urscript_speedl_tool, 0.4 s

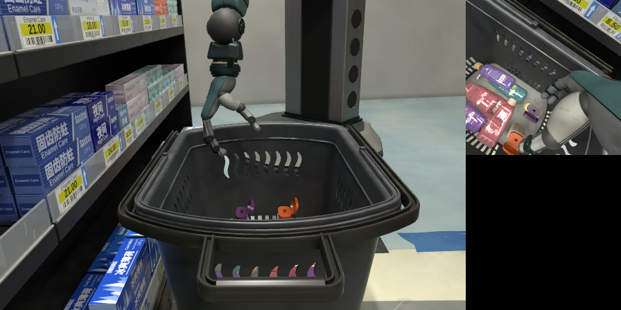R -2 249 786, 53 81 -24, -83 56 4, 77, tips 15 1 125, 21 93 126, 4 93 125. Camera 648, -2 34 94, 100 5 0

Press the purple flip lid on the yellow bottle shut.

speedl(in_tool([-0.019, 0.061, 0.091, 0.00, 0.00, 0.00]), a=5)
rq_move(50)
set_thumb([0.000, 0.000, 0.000])
set_index([0.000, 0.000, 0.000])
set_middle([0.000, 0.000, 0.000])
